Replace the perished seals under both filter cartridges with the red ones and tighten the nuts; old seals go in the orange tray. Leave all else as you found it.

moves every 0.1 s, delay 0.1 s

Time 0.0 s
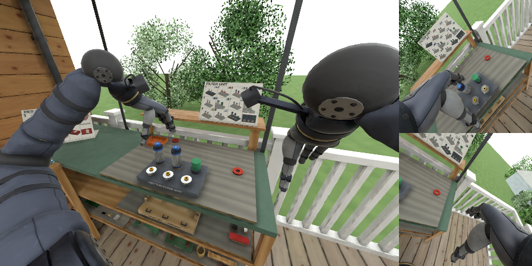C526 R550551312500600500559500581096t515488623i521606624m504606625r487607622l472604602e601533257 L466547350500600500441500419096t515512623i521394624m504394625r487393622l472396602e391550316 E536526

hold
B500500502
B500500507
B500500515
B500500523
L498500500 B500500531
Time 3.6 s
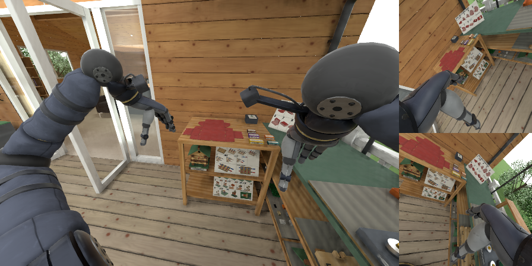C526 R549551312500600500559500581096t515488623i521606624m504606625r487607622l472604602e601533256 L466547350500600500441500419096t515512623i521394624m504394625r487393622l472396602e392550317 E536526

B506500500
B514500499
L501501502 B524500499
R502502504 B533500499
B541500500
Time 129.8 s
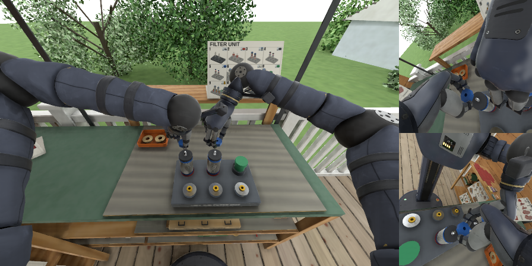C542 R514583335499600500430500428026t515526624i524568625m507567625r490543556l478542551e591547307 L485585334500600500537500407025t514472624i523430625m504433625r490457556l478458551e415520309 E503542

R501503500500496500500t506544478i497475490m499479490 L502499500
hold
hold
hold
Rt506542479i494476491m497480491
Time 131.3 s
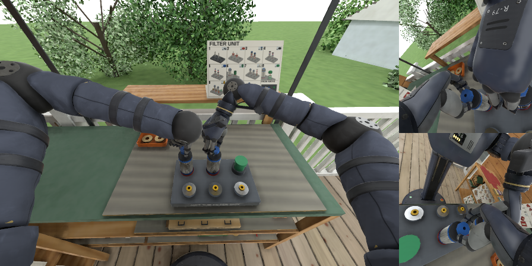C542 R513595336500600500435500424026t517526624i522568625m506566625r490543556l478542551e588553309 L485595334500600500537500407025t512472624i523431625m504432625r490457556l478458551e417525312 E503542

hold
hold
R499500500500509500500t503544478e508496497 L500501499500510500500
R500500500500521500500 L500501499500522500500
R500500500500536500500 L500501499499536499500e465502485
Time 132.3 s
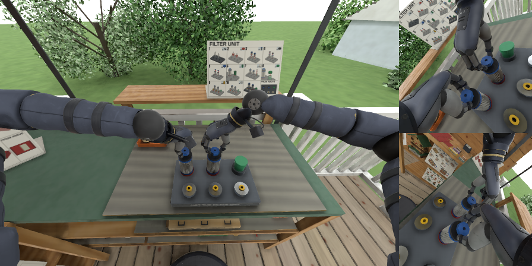C542 R514596336500600500400500510026t516526624i522568625m506566625r490543556l478542551e606549298 L485596334500600500445500416025t513472624i523431625m503433625r490457556l478458551e395530302 E503542

R501500501500536500500e503459489 L499501499499537500500
R501500501500536500500 L499501499500535499500
R501500500500535500500 L499500499500535499500e494520501
R501500500500535500500 L499500500499535500500e497534507
R501500500499539500500 L499501500499538500500e503544512
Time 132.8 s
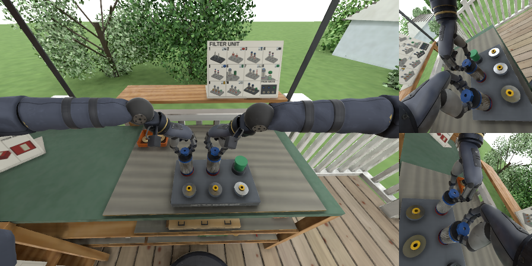C542 R514596335499600500428499569026t515526624i522568625m506566625r490543556l478542551e607531293 L485596335500600501405500469025t513472624i522431625m503433625r490457556l478458551e388535299 E503542

R501500500499543500500 L499501500499542500500e512541516
R501500500500546500500 L499501500500546501500
R501500500500550500500e460488521 L499501501500550501500
R501500500499553500500 L499500501499553500500
R501500499499554500500e450492520 L499500501499554500500
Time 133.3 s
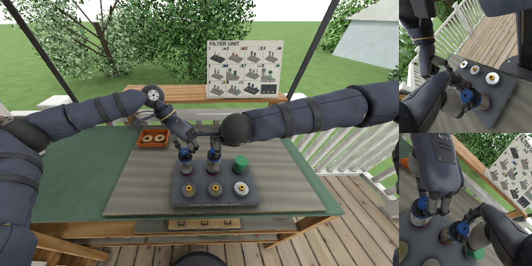C542 R514596335499600500504500600026t515526624i522568625m506566625r490543556l478542551e594525301 L484596335500600500414500551025t513472624i522431625m503433625r490457556l478458551e397552308 E503542

R501500499500544499500 L500500501500544501500
R501500499500523499500t502543479m499480491 L500500500501523501500
hold
hold
hold
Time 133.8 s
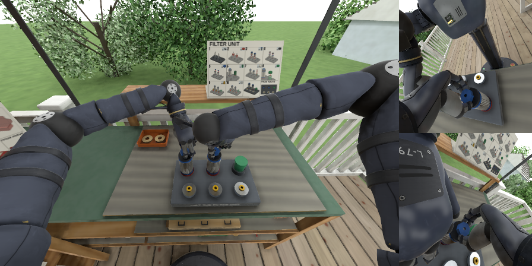C542 R514596335499600501552499585026t514526624i522568625m505566625r490543556l478542551e578524307 L485596335501600500450500586025t513472624i522431625m503433625r490457556l478458551e411554315 E503542

R501500500499499500500t501526491i500486496m501488495 L500500499500498501500t504474491i498515495m502513494
R500500501499497500500t500502500i500499500m500499500 L501500499500497501500t500498500i500502500m500501500
R500500501499495500500t500499500i500501500m500501500 L501500499500495500500t500501500i500499500m500499500
R500500500500490500500t500498500i499503500m500503500 L501500499500490500500t500502499i500497500m499497500
R500500500500472500500t500498499i499504500m500504500e525500491 L501501500500472500500t500502499i500496500m499496500
R500500500500453500500t500493499i500507500m500507500r500499502l500499501 L500501500501453500500t501507499i500492500m500493500r500501502l500501501
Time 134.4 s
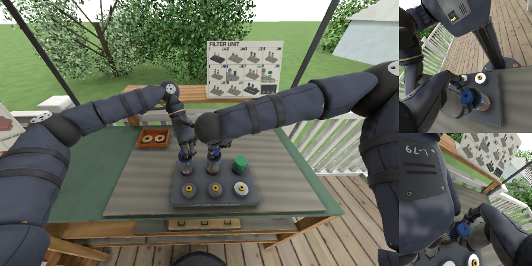C542 R514596335500600500545500589031t514523624i523570626m505568625r490543556l478542551e579524306 L485596335500600500443500582031t512476624i522430625m504431625r490457556l478458551e409554315 E503542

R500500499500444500500t501493500m501507500r500498504l500499504e553508478 L500499499501444500500t503508500i501495500m501495500r500501504l500502504e457492474
R500500498500444500500i501502500m501504500l500499503 L501498499500444500500t502505501i501499500m502497500l501503504
R501499499500450501500t501500501i501500500r500499506l501499505e537506478 L501498499500450499500t502501501i501501500m502499500r500501506l501501505e472474477
R501500500500457501500 L500499500500457499500m502500500e481459480
R500499501500461501500r500500504l500500503 L499499500501462499500t501498500r500501505l500500503e492458485
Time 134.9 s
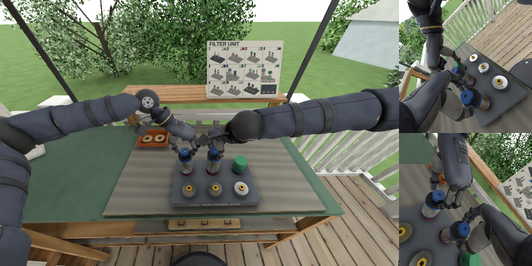C542 R514596335501600500456501590045t515516624i523575626m506575625r490541560l478540554e601527296 L485596335499600500400499503044t514483624i523425625m505425625r490459560l478461555e391547303 E503542

R500499500500463501500r500500502l500500502 L500500500501464499500r500501503
R500499501500465501500t500501500r500500502l500500502 L501500500500465499500r500500502l500500502
R499500501500466501500r500500502e508530504 L500500500500465500500r500500501e506479498
R499500501501465501500e506546508 L500500500500464500500
R501501500501461500500r500499501l501499501e499555512 L501500500500461500500l501500501
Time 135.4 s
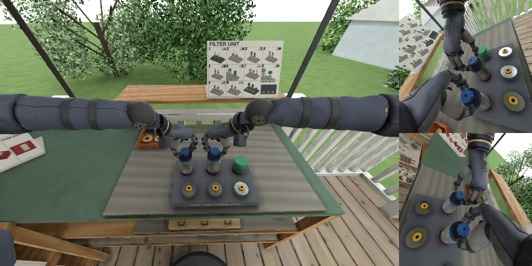C542 R514596335500600500409500542042t515518625i523575626m506575625r490541565l478540559e608534294 L485596335500600500421500439042t515482624i524425625m506425625r490460566l478460559e390531299 E503542

R502501501500459500500e488551516 L501500500500459500500
R501501501500454500500 L500499501500454500500
R499501500500447500500 L500500501500447500500e545487523
R499500500500443499500 L500500500500442500500
R499500500501442499500e452499525 L500500500500441501500e557491522
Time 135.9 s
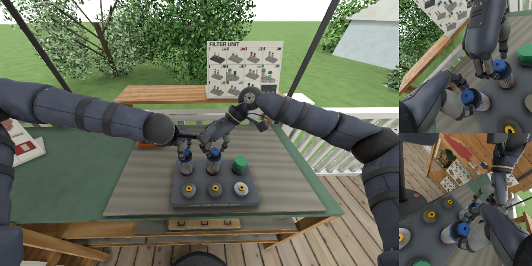C542 R514597335499600500408499461042t515518625i523575626m506575625r490540566l479539560e599556303 L485597335501600500491500400042t515482624i524425625m506425625r490460566l479460559e404525306 E503542

R499499500501456500500 L501500500499457501500
R500499500500480499500 L501500499499480501500
R500500500e495496502
Re500495500
L500500499
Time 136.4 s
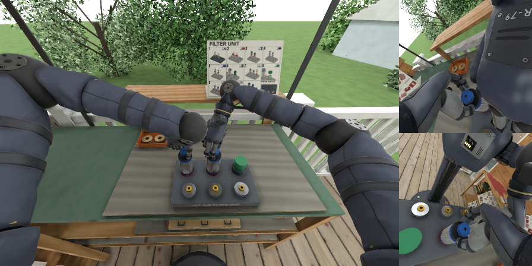C542 R514596335499600500447499415042t515518625i523575626m506575625r490540566l479539560e585555310 L485596335501600500550500413042t515482624i524425625m506425625r490460566l479460559e421523313 E503542

hold
hold
hold
hold
R499500500
hold
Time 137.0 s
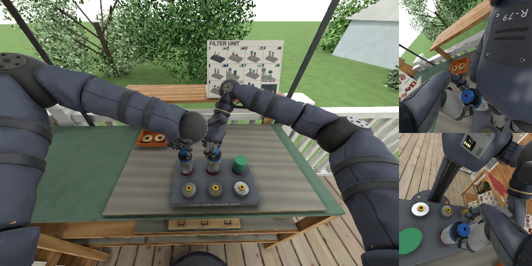C542 R514596335500600500446500416042t515518625i523575626m506575625r490540566l479539560e585554310 L485596335500600500550500413042t515482624i524425625m506425625r490460566l479460559e421522313 E503542

hold
Rt500501500i500499500m500499500
Rt500510500i500490500m500491500 L500500500500501500500t500491500i500509500m500509500
R500500501500501500500t500513500i500488500m500488500 L500500501500502500500t500489500i500511500m500511500
R500500501500503500500t500503500i500497500m500497500 L500500500500503500500t500489500i500511500m500511500
R500500500500508500500t501513496i499495498m500497498r500501499l500500499 L500500500500508500500t501493498i499502499m500502499
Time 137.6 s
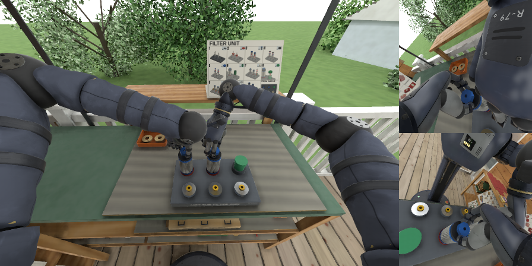C542 R513596335500600500446500416030t515524625i524569626m506568626r490540566l479539560e584554310 L485596335500600500548500412030t515477625i524431626m506432626r490460566l479460559e421523313 E503542

R500500500500527500500t503531488i498486495m500488494r500500497l500500498 L500500500500527500500t502474491i498511496m500509495r500500497l500500498e476499492
R500500500500547500500t506545478i497478492m499480490l501500497 L500500500500547500500t504459481i497519493m499517491
R500499499500556501500i497477492m499480491r500500497e545495475 L500499499500556500500t505456478i498521492m499519490r500500497l501500497e448510479
R499499499500556501500t506544478i497474491m499478490r500500497l501501497 L499499500501556499500t505455478i497524492m499522491r500500497
R498499499500549501500r500500497e530478478 L499499501501549499500i497524491m500522490r500500497l501500498e460508477
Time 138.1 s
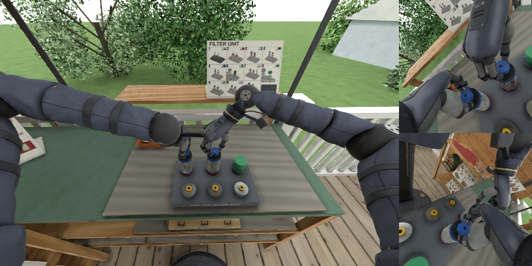C542 R514597336500600500404500472026t515527624i523569625m505567624r490540563l479539557e599554303 L485597335499600499480499402026t516473624i524432625m505433624r490460563l479460557e405525307 E503542

R498499499501542501500r500500497l500500498e519461482 L499499501501542499500r500500497l500500498e474501481
R499499500501539501500t507545477i497476491m501480491r500500497l500500498e509452485 L500499501500539499500r500500497l500500498
R499499500500536501500 L500499501500537499500
R499499500500534501500r500501497l500501498 L500499501500535499500r500499497l500499498
R499499500500534500500 L500499501500534499500
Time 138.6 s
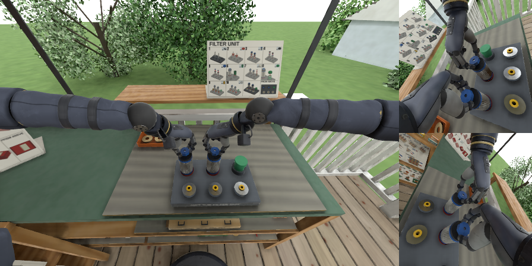C542 R514597335500600500411500546026t514526624i523568625m506566624r490540559l479540553e608536294 L485596335499600500418499443025t516473624i525433625m505433625r490460559l479460554e391528298 E503542

R498499500500535500500 L500499501500534499500e495535507
R498499500500537500500r499501499l500501499 L500499500500537500500r499499499l500499498e499548512
R498499500501539500500 L500499500500540500500e507548515
R498499500501544499500 L500499500500545500500
R498499501500551499500r500502499l500501499 L500499500500552500500t503456477r500498499e529528524
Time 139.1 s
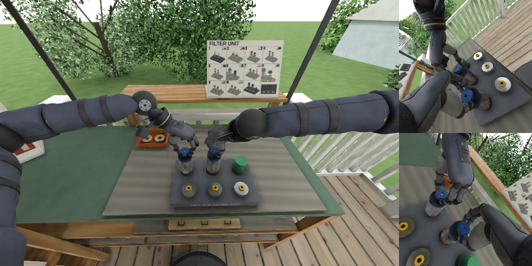C542 R514596335499600500461500592026t514526624i522568625m506567625r490541557l478541551e602528296 L485596335499600500400500508025t517474624i525433625m505433625r490459557l478459551e390546302 E503542

R498499501500557500500 L500499500500557500500
R498499501500559499500 L500499500500559499500e546507527
R498499501501548499500 L500499500500548500500
R499498501501525499500 L500499499499526501500
hold
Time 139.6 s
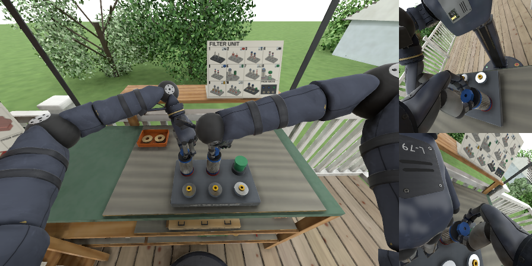C542 R514597335499600500550500587026t514526624i522568625m506567625r490543556l478542551e580525307 L485597335501600500447500585025t516473624i525433625m505433625r490457556l478458551e409554314 E503542

R499499501500501499500 L500499499500501501500
hold
Rt504527491i499486496m500488496 Lt500474491i497513496m501512495
R499498502500499499500t500503500i500499500m500499500 L500499499500499500500t500497500i500501500m500501500
R499498502500497499500t500499500i500501500m500501500 L500499499500497500500t500501500i500499500m500499500
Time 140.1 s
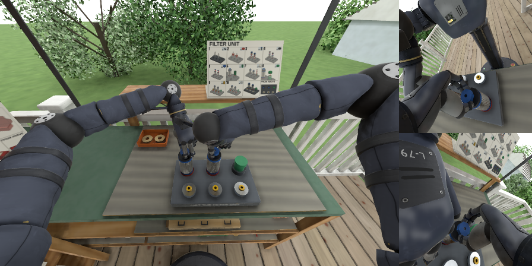C542 R514597335499600500552500585027t514526624i523568625m506567625r490543556l478542551e578525307 L485597335500600500449500586026t516474624i524432625m505433625r490457556l478459551e411554315 E503542

R499499501500495499500t500498500i500503500m500503500 L500499500500495500500t500502500i500497500m499497500
R499500501500484500500t500498499i500504499m500503499 L500500500500484500500t500502499i500496500m500496500
R500500501500463500500t501493499i500507500m500507500r500499502l500499501e534502488 L500500500500463501500t500507499i500493500m500493500r500501502l500501501e470498485
R501500499500448500500t502493499m500507500r500498504l500498504 L499500500500448501500t500507500i500494500m501495500r500503503l500501503
R501499498501443500500t502495500i501502500m501504500r500497505l501497504e551510477 L499499499500444500500t499504500i499497500r500502506e458491474
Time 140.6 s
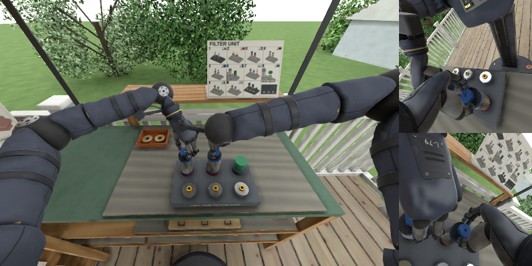C542 R513597335500600499515501599040t514519624i523574625m506573625r490542557l478541551e585525305 L485596335499600500419499559039t516480624i525426625m505427625r490458557l478459551e404554312 E503542

R501499499501446500500t501499500m501501500r500499506l501499505 L500499499500447499500t499500501i499500500r500501504l501501506e464482474
R501499500501454500500t500502500e531503480 L501499500500454499500r500500503l500500504e476469479
R501500501500460500500t500502500r500500504l500500503 L500500500501459499500r500500502l500500503e486461483
R501500501500462500500 L499500500501462499500r500500502l500500502e494464487
R501500501500464501500r500500502l500500502 L500499500500464499500r500500502
